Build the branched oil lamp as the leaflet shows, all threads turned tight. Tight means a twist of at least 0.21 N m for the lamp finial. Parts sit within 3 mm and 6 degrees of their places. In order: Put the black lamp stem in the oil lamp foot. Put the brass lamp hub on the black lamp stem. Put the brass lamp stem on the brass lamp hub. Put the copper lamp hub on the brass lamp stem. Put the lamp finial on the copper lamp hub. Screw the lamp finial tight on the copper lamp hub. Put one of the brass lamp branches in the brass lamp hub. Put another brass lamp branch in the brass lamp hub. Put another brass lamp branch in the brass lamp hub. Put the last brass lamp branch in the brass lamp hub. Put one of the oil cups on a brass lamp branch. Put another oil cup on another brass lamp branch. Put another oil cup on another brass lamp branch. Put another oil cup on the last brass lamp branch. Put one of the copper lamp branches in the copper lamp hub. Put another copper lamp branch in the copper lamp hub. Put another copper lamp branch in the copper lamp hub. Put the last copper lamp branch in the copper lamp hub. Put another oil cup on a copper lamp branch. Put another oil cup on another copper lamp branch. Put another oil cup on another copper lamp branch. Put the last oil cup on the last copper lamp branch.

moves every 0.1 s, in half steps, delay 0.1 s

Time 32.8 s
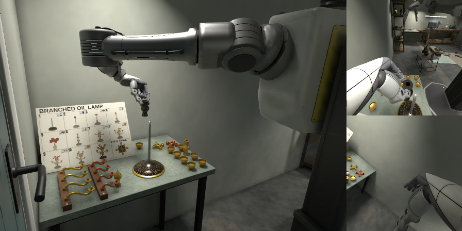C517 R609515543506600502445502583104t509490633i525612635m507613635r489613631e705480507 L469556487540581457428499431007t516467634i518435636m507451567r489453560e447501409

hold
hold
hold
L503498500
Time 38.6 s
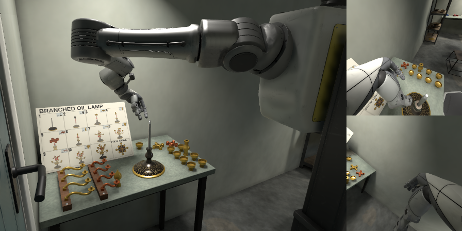C517 R610515542506600502445502583104t509490633i525612635m507613635r489613631e706480507 L467573491543587474481481404032t513483634i516417635m507453579r489456571e446495398

L505480525490442521500
L505492525494438513500
L506502524500436506500
L509514524508436499500
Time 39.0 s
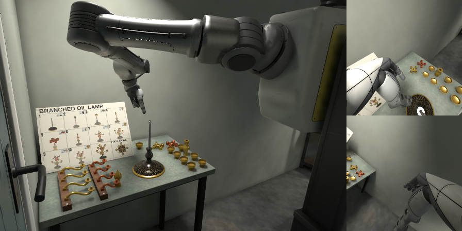C517 R609515543506600502445502583104t509490633i525612635m507613635r489613631e705480507 L467569497539591484524473407032t513482634i516416635m507453580r489457571e446489396

L510524522515436498500
L513534522521438497500
L516544524525440498500
L522560530528438501500
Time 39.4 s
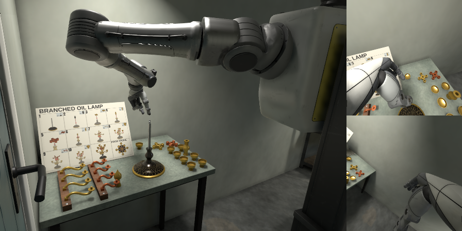C517 R610515543506600502445502583104t509490633i525612635m507613635r489613631e705480507 L469573503541591510562480424032t513482634i516416635m507453580r489457571e446496395

L527580536529434504500
L531604546524430505500
L535624554517434505500e568680578
L537636559507454504500e576652583
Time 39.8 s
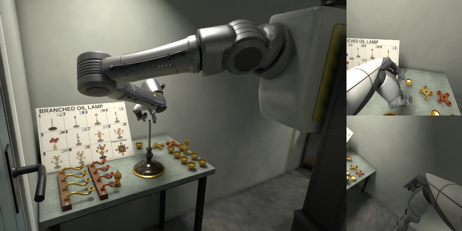C517 R610515543506600502445502583104t509490633i525612635m507613635r489613631e705480507 L474591514526586545592493461032t513482634i516416635m507453580r489457571e453531403

L535636557502476504500e578618578
L529622552500490503500e571590562
L523600544e562566551
L516574530e548546539
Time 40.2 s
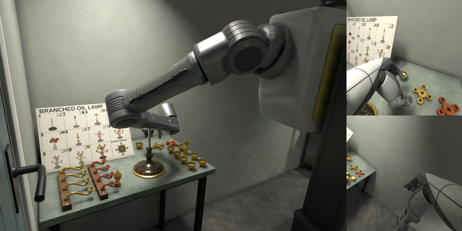C517 R610515543506600502445502583104t509490633i525612635m507613635r489613631e705480507 L479616526517585550597494477032t513482634i516416635m507453580r489457571e467550416

L511546521
L505524510
hold
hold
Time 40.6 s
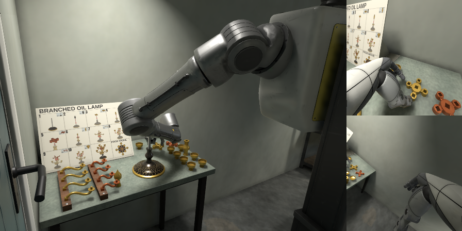C517 R610515543506600502445502583104t509490633i525612635m507613635r489613631e706480507 L481624530517585550597495477032t513482634i516416635m507453580r489457571e471554419

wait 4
L498498499
hold
hold
hold
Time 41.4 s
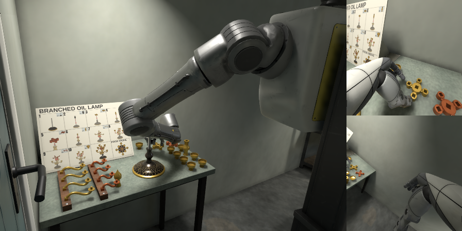C517 R610515543506600502445502583104t509490633i525612635m507613635r489613631e706480507 L480625530516585550597495477032t513482634i516416635m507453580r489457571e471554419

L505512515t501497500i500503500
L511526533t501495500i500505500
L514530539i500505500
L511526533t501496500i500505500
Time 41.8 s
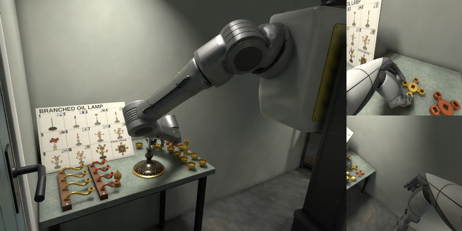C517 R610515543506600502445502583104t509490633i525612635m507613635r489613631e705480507 L482628536516585550597495477026t514479634i516419635m507453580r489457571e475556424

L508522521i500501500
L504520511t500498500i500499500
Li500504500
Lt500490498i501513498m500500497r500500498
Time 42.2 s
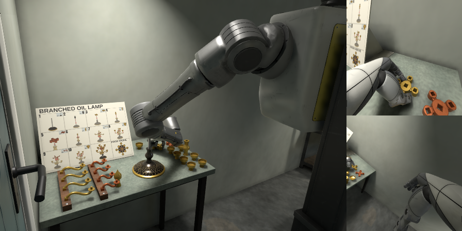C517 R610516543506600502445502583104t509490633i525612635m507613635r489613631e705480507 L483632539517585549597494477023t514476634i516421636m507453580r489457571e479558427

L501496496t501483496i502520495r500500497
Lt501482496i502519495m500500496r500500497
Lt500489498i501512497m500500497r500500497
Lt500489498m500500497r500500497
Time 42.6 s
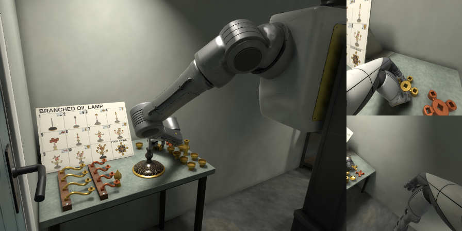C517 R610515543506600502445502583104t509490633i525612635m507613635r489613631e706480507 L483632539516585550597495477015t515472633i517429635m507453576r489457568e479558427

Lt500489497m500500497r500500497
Lt501487497i502513497m500500497r500500497
L500494497t501486497i502514497m500500497r500499497
L500488497t500486497m500500497r500499497
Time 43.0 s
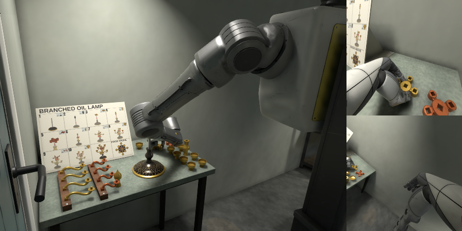C517 R610515543506600502445502583104t509490633i525612635m507613635r489613631e706480507 L483632539516585550597495477015t515472633i517429635m507453573r489456565e479558427

L498480499t500486497i502515496m500500497r500499497e492488506
L500476500t500485496i502516495m500500497r500499498
L501482498t501482495i503518494m500499498r500499498
L503490497t501482495i503519494m500499498r500498499
